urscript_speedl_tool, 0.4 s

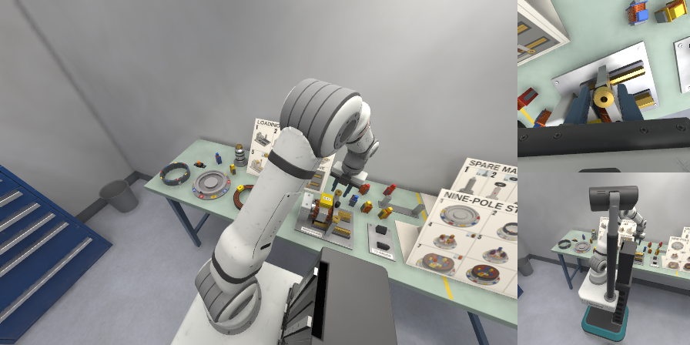R 331 550 452, 0 100 0, 77 0 -63, 37. Base. Head -69 44. Camera 691, 0 70 71, 100 0 0

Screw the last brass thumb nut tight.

speedl(in_tool([-0.012, -0.002, -0.001, -0.03, 0.02, -1.54]), a=5)
rq_move(170)
set_base([0.000, 0.000, 0.000])
set_head([0.00, 0.00])
